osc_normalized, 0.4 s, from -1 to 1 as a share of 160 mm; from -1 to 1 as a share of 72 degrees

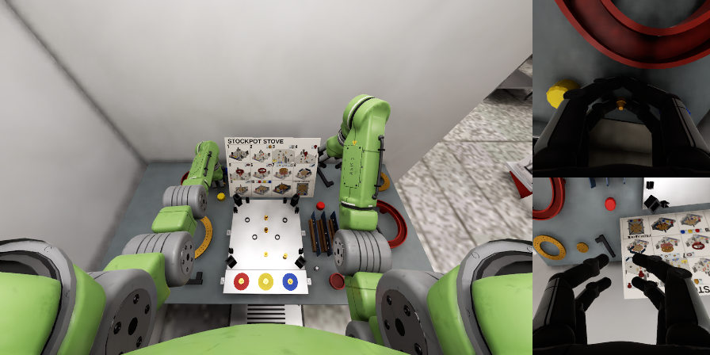R 529 -230 321, 28 -2 -96, 7 100 0, 30, tips 18 -23 146, 18 23 147, -18 23 147, -18 -23 147. L 627 242 15, 0 0 -100, 99 17 0, 0, tips 19 8 144, 18 -5 144, -18 -13 146, -18 13 146. Base. Head 0 55. Camera 107 0 825, 57 0 -82, 0 -100 0

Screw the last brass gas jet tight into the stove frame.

[0.000, 0.000, 0.000, 0.000, 0.000, 0.000, 0.52, 0.000, 0.000, 0.000, 0.000, 0.000, 0.000, 0.000, 0.000, 0.000, 0.000, 0.000, 0.000, 0.004, 0.001, 0.216, 0.000, 0.000, 0.000, 1.00, 0.000, -0.006, -0.008, 0.000, 0.017, -0.008, 0.000, 0.016, -0.011, 0.000, -0.016, -0.011, 0.000, 0.000, 0.000, 0.000, 0.000]
